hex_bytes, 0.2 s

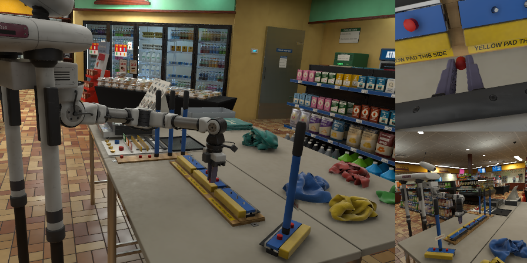R 89 493 1215, -2 100 0, 46 1 -89, 17. Base. Camera 583, 2 24 97, 100 -6 0

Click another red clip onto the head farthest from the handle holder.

8ACA4080E80780678FFFF800800800
